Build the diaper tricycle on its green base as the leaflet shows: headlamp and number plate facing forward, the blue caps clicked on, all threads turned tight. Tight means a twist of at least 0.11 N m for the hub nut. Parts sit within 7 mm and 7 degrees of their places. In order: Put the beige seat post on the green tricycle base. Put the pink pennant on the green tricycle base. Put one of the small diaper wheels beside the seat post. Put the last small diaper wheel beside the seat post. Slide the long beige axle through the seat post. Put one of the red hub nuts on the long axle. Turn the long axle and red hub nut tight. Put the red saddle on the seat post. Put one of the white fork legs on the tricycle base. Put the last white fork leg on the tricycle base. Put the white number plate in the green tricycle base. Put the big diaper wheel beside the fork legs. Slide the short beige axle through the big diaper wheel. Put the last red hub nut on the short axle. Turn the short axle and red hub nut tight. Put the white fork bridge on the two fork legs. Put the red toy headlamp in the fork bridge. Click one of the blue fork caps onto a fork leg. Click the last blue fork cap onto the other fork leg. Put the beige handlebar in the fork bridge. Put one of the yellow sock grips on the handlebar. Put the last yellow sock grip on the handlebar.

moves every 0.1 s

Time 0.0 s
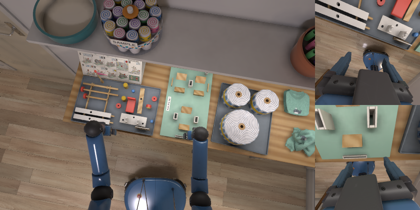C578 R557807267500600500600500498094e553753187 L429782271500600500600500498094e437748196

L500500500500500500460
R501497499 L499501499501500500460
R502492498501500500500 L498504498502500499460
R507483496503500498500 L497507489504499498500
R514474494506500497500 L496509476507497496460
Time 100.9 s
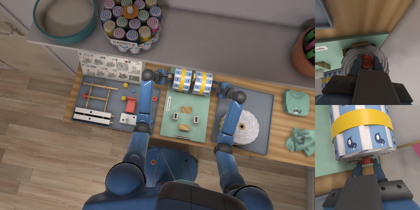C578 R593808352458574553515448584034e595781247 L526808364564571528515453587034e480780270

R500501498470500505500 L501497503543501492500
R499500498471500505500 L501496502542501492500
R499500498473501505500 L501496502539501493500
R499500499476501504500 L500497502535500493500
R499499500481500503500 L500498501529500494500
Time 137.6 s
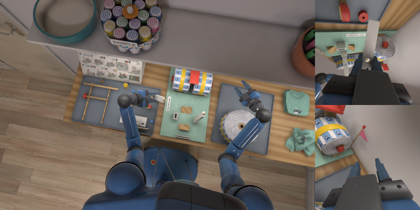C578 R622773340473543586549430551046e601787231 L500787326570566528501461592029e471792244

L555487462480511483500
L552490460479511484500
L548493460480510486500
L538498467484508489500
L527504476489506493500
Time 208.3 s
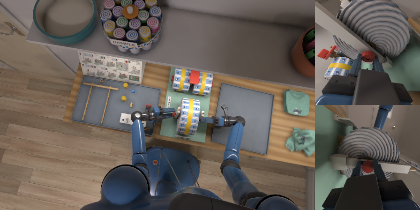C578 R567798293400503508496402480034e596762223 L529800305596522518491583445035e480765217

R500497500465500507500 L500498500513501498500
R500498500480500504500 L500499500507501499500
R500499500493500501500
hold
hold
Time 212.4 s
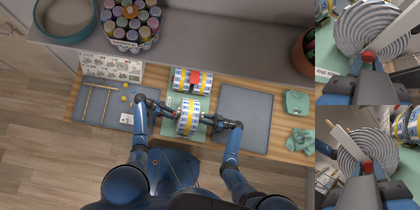C578 R568796295403491522515549586035e594763219 L528801300587536466485454413035e479763242

R500500500498500501500 L500499500501500500493
R500500501487500503500 L500500500505500499504
R500500501473500505500 L500500501509500498500
R500501501462500507500 L500500501513500497500
R500502501456500508500 L500500501516500497500
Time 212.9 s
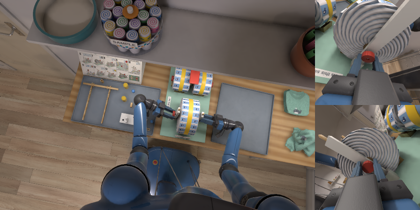C578 R568797296404493526511577563035e594763217 L528801300587538470483466408035e479763239

R500502501454500508500 L500500501516500497500
R500502500453500508500 L500500502516500497500
R500502499452500509500 L500500502517500497500
R500503499452500509500 L500500502517500497500
R499502498453500509500 L500500502517500498500
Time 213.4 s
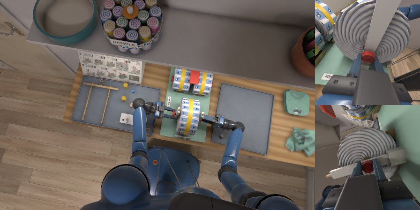C578 R568798296404502528496598479035e592764214 L528802301590540483482497402035e479765233

R499502498452499509500 L500500502517500498500
R499501497451499509500 L500500501516499497500
R499501497451499509500 L500499501517500497500
R499501497451500509500 L500499502517500497500
R499500497451500509500 L500499502517500497500
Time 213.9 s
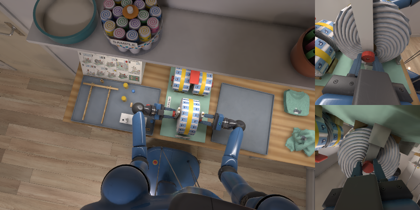C578 R568799295403509522483541410035e593764215 L529802302592538496484529406035e479765226

R499499497451499509500 L500499502517500497500
R499499497450499509500 L500499502517501498500
R499499496450499509500 L500499501517501498500
R499498497451499509500 L500499501517501498500
R499497497451499509500 L500499501517501497500
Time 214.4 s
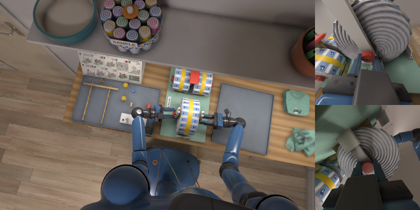C578 R567799293401509513484450415035e594763219 L529801304594533508487559420035e479765221

R500497498450499510500 L500499501518501497500
R500497498450500510500 L500499501518501498500
R500496498452500509500 L499499501516501498500
R500497499457500508500 L499499500515501498500
R500497500465500507500 L499499500513501498500
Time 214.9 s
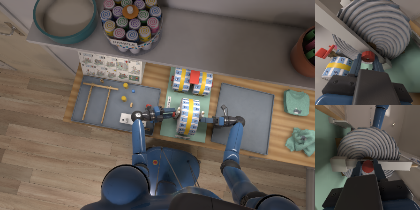C578 R567798293400502508497401486035e596762223 L529800304596524517490581442035e480765218

R500498500480500504500 L499499501508500499500
R500499499493500502500
hold
hold
hold
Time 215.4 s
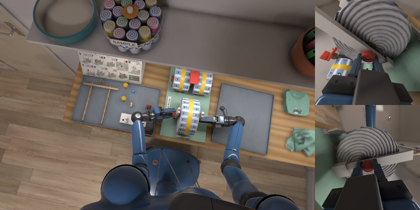C578 R567798293400500508500400503034e596762223 L529800304596522518491584447035e480765217

R500499500494499502500 L499499500506500499500
R500499500489499502500 L499498500510500498500
R500499500492500501500 L499498500508501498500
hold
hold
R500500499498500501512 L499499500501500500512
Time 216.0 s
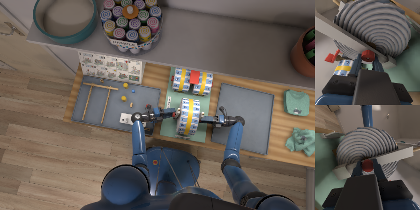C578 R567797293400499507502401512034e596761224 L529800305596518520492589455034e480765217

hold
hold
hold
hold
hold
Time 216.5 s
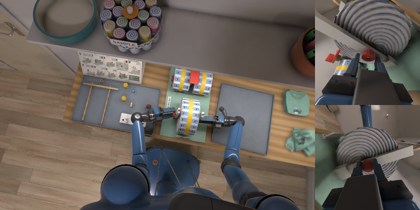C578 R567798293400498507503401514034e596761224 L529800305596518520492589455046e480765217

hold
hold
hold
hold
R500499501502500499500
